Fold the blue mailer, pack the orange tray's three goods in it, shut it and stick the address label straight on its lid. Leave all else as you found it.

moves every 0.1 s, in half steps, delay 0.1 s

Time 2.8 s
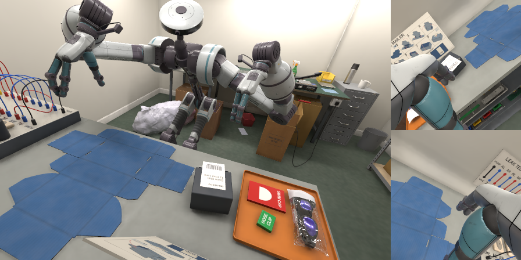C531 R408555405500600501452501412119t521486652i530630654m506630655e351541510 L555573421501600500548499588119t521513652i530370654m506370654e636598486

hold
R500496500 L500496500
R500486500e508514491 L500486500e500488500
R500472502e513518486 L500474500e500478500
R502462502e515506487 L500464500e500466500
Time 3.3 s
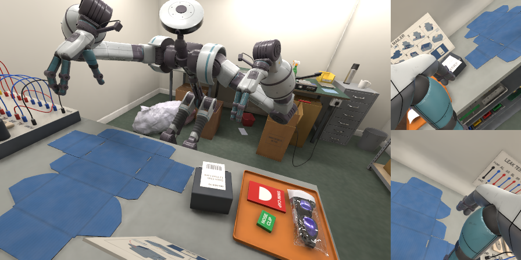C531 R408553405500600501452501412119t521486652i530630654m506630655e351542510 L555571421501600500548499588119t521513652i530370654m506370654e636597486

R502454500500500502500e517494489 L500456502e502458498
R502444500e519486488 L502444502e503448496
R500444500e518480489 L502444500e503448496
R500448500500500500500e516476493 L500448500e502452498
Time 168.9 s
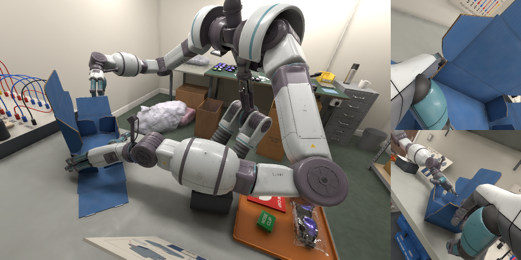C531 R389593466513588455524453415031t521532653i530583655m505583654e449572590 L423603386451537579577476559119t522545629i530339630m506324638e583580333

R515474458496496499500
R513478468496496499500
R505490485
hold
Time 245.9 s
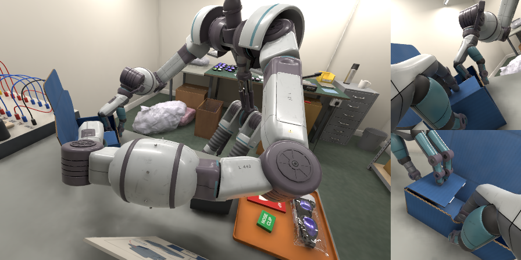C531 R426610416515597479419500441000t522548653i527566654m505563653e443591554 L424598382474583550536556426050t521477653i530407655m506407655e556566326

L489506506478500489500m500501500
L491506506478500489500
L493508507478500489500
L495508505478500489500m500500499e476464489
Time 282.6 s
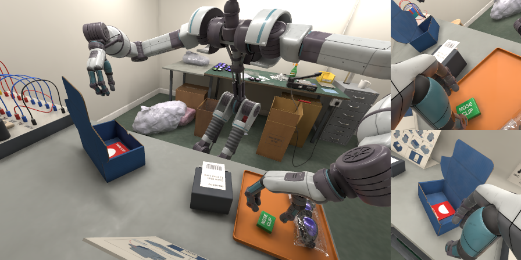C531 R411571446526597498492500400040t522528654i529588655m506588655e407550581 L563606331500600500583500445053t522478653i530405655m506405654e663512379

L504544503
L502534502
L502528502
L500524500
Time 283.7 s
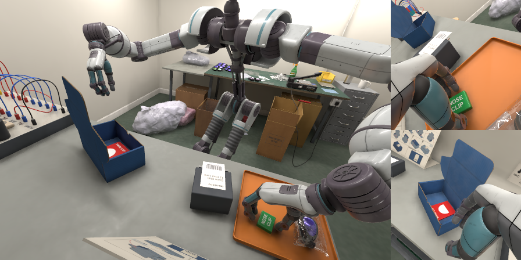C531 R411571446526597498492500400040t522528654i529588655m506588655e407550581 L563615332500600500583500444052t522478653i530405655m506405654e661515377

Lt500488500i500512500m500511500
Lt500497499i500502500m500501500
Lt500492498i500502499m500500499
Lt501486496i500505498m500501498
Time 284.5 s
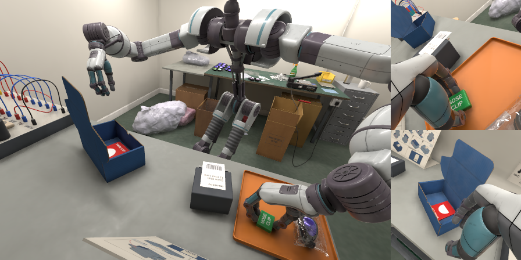C531 R411571445526597498492500400040t522528654i529588655m506588655e407550581 L563615332500600500583500444037t522470653i530413654m506412654e662515377

L500428502
L493416503
L485412505500498500500
L463420511502492500500
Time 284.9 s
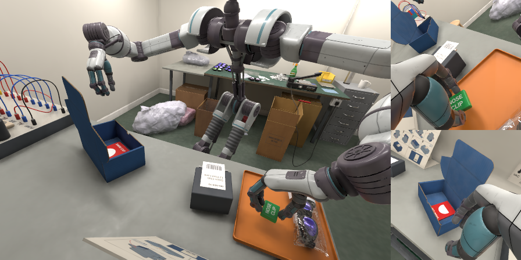C531 R411571445526597498492500400040t522528654i529588655m506588655e407550581 L563601332500600500583500444037t522471653i530413655m506413655e664511380

L433436519502484500500
L405452527500480500500
L383464535500476500500
L373474543502472502500e459526469
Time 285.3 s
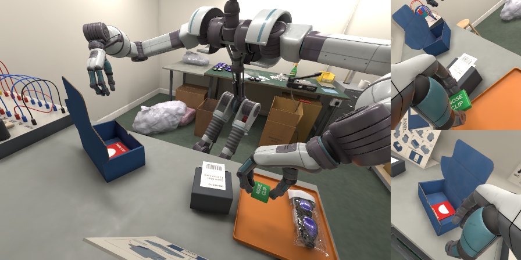C531 R411571445526597498492500400040t522528654i529588655m506588655e407550581 L550586336500600500588500453037t522471653i530413655m506413655e663510378

L370482549502470502500e450524465
L368486557500470502500
L372494566500472502500
L378500569499472504500
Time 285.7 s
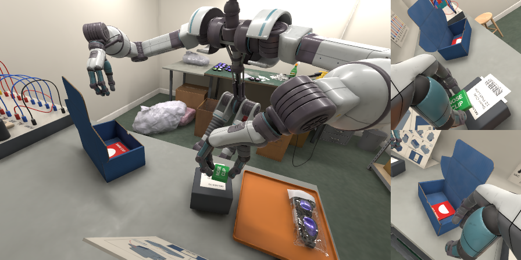C531 R411571445526597498492500400040t522528654i529588655m506588655e407550581 L523582346501600501596499473037t522471653i530413655m506413655e652517371

L377502571499472504500
L380504569500472502500
L378504569500472502500e401538463
L378504567500474502500e388538467
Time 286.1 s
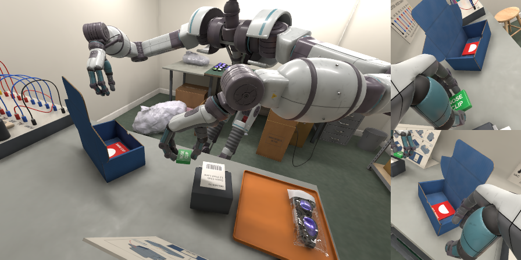C531 R411571445526597498492500400040t522528654i529588655m506588655e407550581 L494582362501600501600499496037t522471653i530413655m506413655e630527361

L379504563498478502500e381540472
L379508561498480502500e374542478
L380510557500482502500e370542486
L383512554500484500500e369538492
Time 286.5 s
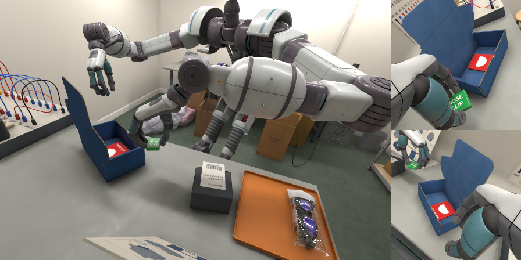C531 R411571445526597498492500400040t522528654i529588655m506588655e407550581 L471583374500600500599500511037t522471653i530413655m506413655e611534357

L386516550498484500500e369536500
L400522541498488502500e388532508
L424536521498494502500
L456538507
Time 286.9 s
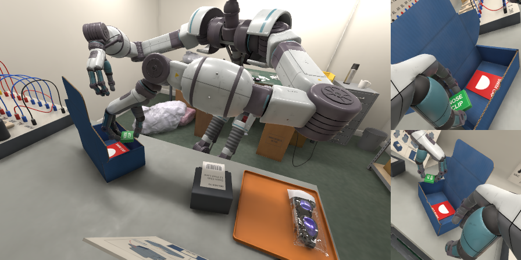C531 R411571445526597498492500400040t522528654i529588655m506588655e407550581 L445586385500600501597500523037t522471653i530413655m506413655e580542357

L484522501
L498506498
hold
hold
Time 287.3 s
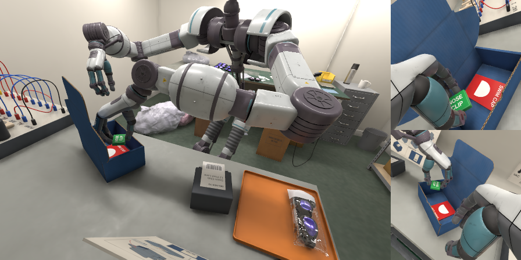C531 R411571445526597498492500400040t522528654i529588655m506588655e407550581 L442590385500600500597500523037t522471653i530413655m506413655e578544358

hold
hold
L500502500
L500502500
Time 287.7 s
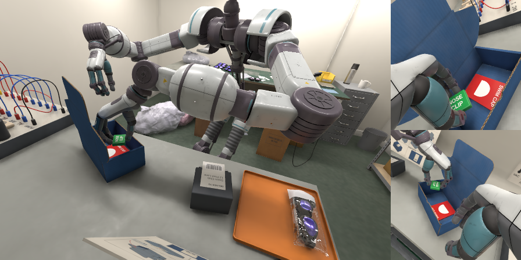C531 R411571445526597498492500400040t522528654i529588655m506588655e407550581 L442590385500600500597500523037t522471653i530413655m506413655e578544358

L500502500500498500500
hold
hold
L501528496
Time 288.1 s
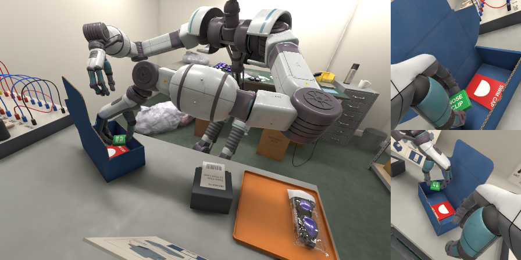C531 R411571445526597498492500400040t522528654i529588655m506588655e407550581 L442591385500600500597500524037t522471653i530413655m506413655e578544358

L503558495
L505578497
L500574500e504526509
L500568500
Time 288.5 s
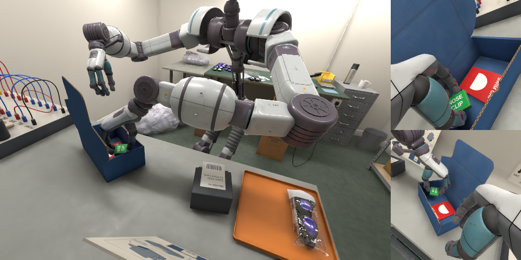C531 R411571445526597498492500400040t522528654i529588655m506588655e407550581 L442603384500600500597500524037t522471653i530413655m506413655e580549360

L500558500
L502544500
L502530500
L502516500
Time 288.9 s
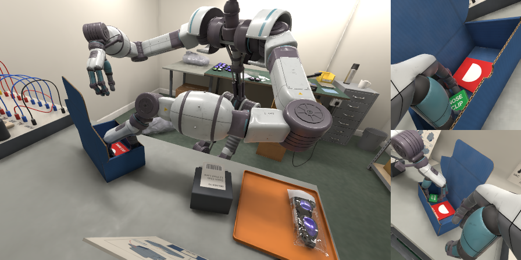C531 R411571445526597498492500400040t522528654i529588655m506588655e407550581 L442614384500600500597500524037t522471653i530413655m506413655e580555362

L500506500
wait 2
Lt500490498i499506498m500504498
Lt500497500i500502500m500501500
Lt500501500i500499500m500499500
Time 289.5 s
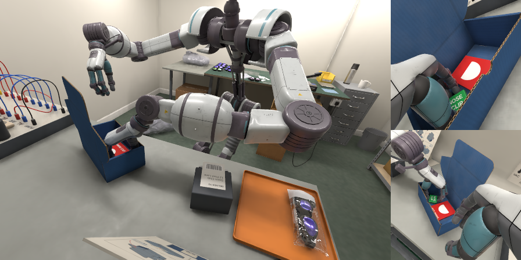C531 R411571445526597498492500400040t522528654i529588655m506588655e407550581 L442615384500600500597500524037t522471653i530413654m506413654e580555362

hold
Lt500501500i500499500m500499500
Lt500501500i500499500m500499500
Lt500503500i500497500m500497500
Lt500505500i500496500m500496500
Lt500506500
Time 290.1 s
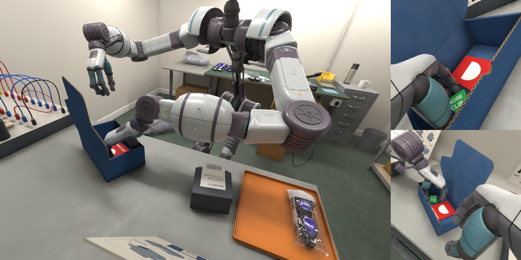C531 R411571445526597498492500400040t522528654i529588655m506588655e407550581 L442615384500600500597500524044t522474653i530409655m505409655e580555362

Lt500505500i500499500m500499500
L500498500t500504500
L500478500
L500454500
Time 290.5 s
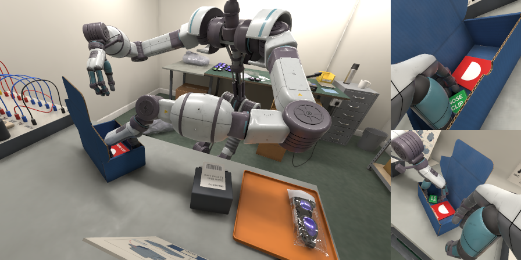C531 R411571445526597498492500400040t522528654i529588655m506588655e407550581 L442614384500600500597500524050t522478653i530408655m505408655e580554362

L500426500t500499500
L500412500t500498500e495458485
L498402500e491450482
L498408500t500498500e491456486
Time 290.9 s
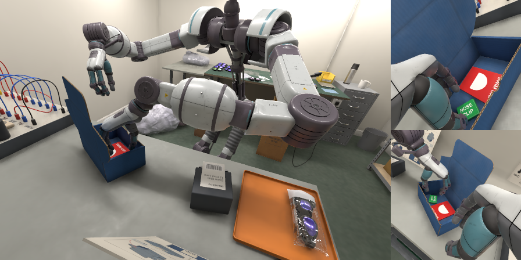C531 R411571445526597498492500400040t522528654i529588655m506588655e407550581 L442596384499600500597501524049t522477653i530408655m505408655e580546359

L500442502
hold
hold
hold
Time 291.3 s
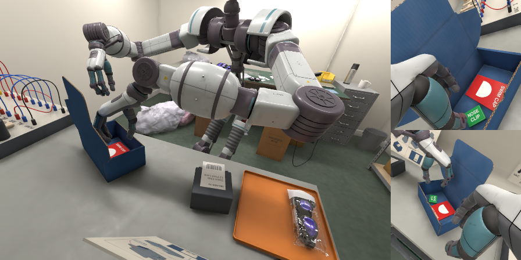C531 R411571446526597498492500400040t522528654i529588655m506588655e407550581 L442588384500600500597500524048t522476653i530408655m505408655e579543358

L554490474500508500500t499502500i500499500m500498500
L610482449500516500500t499505500i500495500m500495500
L640476437500518500500t499508500i500492500m500492500e655454493
L641478441502518500500t500511500i500490500m500490500e650450504
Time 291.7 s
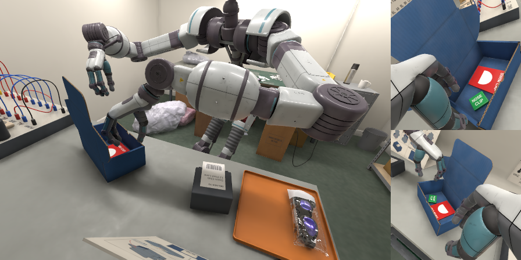C531 R410571445526597498492500400040t522528654i529588655m506588655e407550581 L456586378500600499599500517054t521479653i530405655m505405655e591540357

L639482449502516500500t500511500i500489500m500489500e652448515
L639488457500516498500t500511500i500490500m500490500
L644494466500514498500
L648496473502512498500
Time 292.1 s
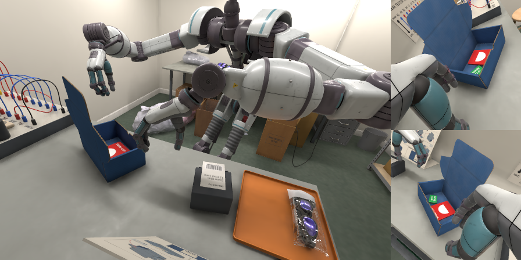C531 R411571445526597498492500400040t522528654i529588655m506588655e407550581 L489583367499600499600501503081t521493653i530391655m505391655e631527361

L651498480502512498500
L651500482500512498500
L649500481500512498500
L649500481502512498500
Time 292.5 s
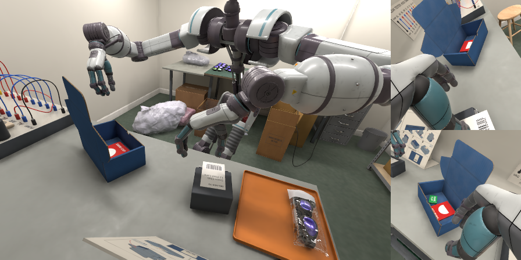C531 R411571445526597498492500400040t522528654i529588655m506588655e407550581 L517582363499600499600501496084t521494653i530390655m505390655e652517371

L649500481502512498500
L651500482500510498500e588426587
L651502482500510498500e580436590
L647502479500512498500
